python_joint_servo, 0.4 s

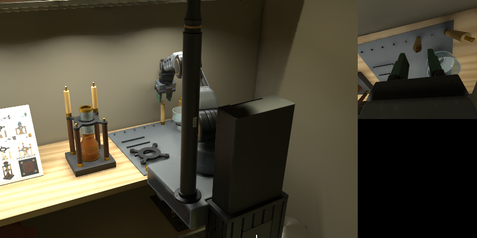R joints 15 58 55 3 54 -13, 693 -161 161, 24 -1 -97, -7 -100 0, 44. Torso joints 588. Base. Camera -929 735 880, 78 -47 -41, -51 -86 2
arm.servo_j([0.262, 1.009, 0.952, 0.058, 0.946, -0.225])
arm.gripper.move(0.044)
torso.move(0.588)
base.move(0.000, 0.000, 0.000)

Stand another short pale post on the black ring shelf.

arm.servo_j([0.260, 1.053, 0.922, 0.058, 0.928, -0.224])
